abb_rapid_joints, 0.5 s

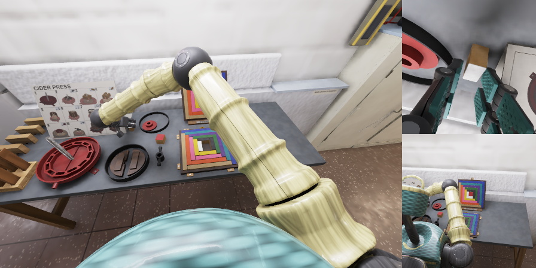R joints 107 -17 55 76 -106 -66 -68, 813 328 762, 66 -13 -74, 19 98 0, 28. Torso joints 499. Base. Camera 130 -11 1347, 68 -9 -73, -13 -99 0
MoveAbsJ [107.4,-16.7,54.8,75.6,-106.4,-66.1,-67.8], vmax, fine, tool0;
g_MoveTo 27.7;
Set_torso [499.1];
Set_base [0.0,0.0,0.0];

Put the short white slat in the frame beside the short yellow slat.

MoveAbsJ [107.4,-16.9,54.7,75.4,-106.2,-66.1,-67.9], vmax, fine, tool0;
g_MoveTo 15.6;
